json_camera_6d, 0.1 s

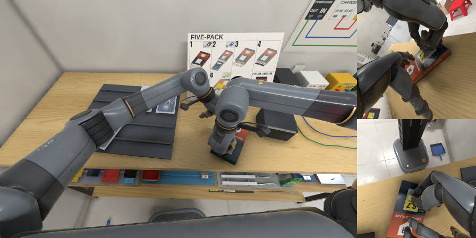R 187 94 530, 54 18 82, -59 78 22, 0, tips 17 40 123, 24 51 125, 6 52 124, -14 43 56. L 164 19 599, 16 51 85, -85 -37 38, 96, tips 17 28 115, 31 -121 114, 6 -122 116, -20 -122 112. Base. Head -4 53. Camera 534, 0 -61 -80
{"right": {"position": [0.187, 0.094, 0.530], "rotation": [0.598, 0.601, -0.530, -0.589, 0.779, 0.218], "gripper": 0.000, "thumb": [0.017, 0.040, 0.123], "index": [0.024, 0.051, 0.125], "middle": [0.006, 0.052, 0.124], "ring": [-0.014, 0.043, 0.056]}, "left": {"position": [0.164, 0.019, 0.599], "rotation": [-0.510, 0.777, -0.370, -0.846, -0.375, 0.379], "gripper": 0.096, "thumb": [0.017, 0.028, 0.115], "index": [0.031, -0.121, 0.114], "middle": [0.006, -0.122, 0.116], "ring": [-0.020, -0.122, 0.112]}, "base": [0.000, 0.000, 0.000], "head": [-0.073, 0.921]}

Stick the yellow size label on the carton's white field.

{"right": {"position": [0.186, 0.094, 0.530], "rotation": [0.598, 0.600, -0.531, -0.589, 0.779, 0.217], "gripper": 0.000, "thumb": [0.018, 0.047, 0.121], "index": [0.024, 0.047, 0.123], "middle": [0.006, 0.050, 0.122], "ring": [-0.013, 0.042, 0.057]}, "left": {"position": [0.164, 0.019, 0.599], "rotation": [-0.510, 0.777, -0.370, -0.846, -0.375, 0.379], "gripper": 0.096, "thumb": [0.017, 0.029, 0.115], "index": [0.031, -0.121, 0.113], "middle": [0.006, -0.122, 0.116], "ring": [-0.019, -0.122, 0.112]}, "base": [0.000, 0.000, 0.000], "head": [-0.072, 0.920]}
